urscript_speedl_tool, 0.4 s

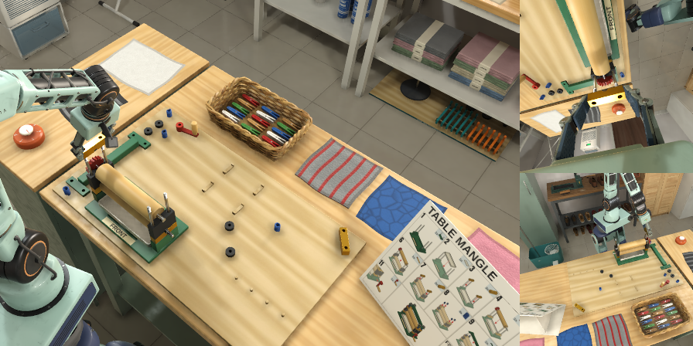R -392 1001 863, -29 93 24, -64 0 -77, 75. Base. Camera 1253, 3 79 61, 100 -3 0

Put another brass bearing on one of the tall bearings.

speedl(in_tool([-0.004, 0.001, 0.022, 0.00, 0.00, 0.00]), a=5)
rq_move(132)
set_base([0.000, 0.000, 0.000])
